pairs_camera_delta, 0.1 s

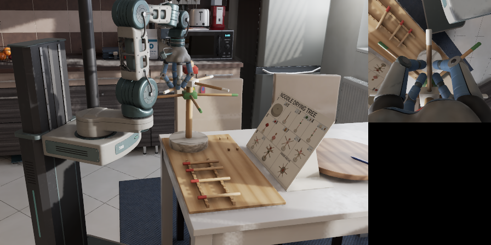R -30 -157 1530, -2 94 33, -20 -33 92, 28, tips 0 -24 157, 23 0 156, 0 23 157, -24 0 156. Base. Camera 1439, 1 -94 -34

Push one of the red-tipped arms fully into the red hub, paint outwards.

position x=+1 y=-3 z=-1 grip=+3 thumb thumb_x=+0 thumb_y=-2 thumb_z=+1 index index_x=+2 index_y=+0 index_z=+1 middle middle_x=+0 middle_y=+2 middle_z=+1 ring ring_x=-1 ring_y=+0 ring_z=+1
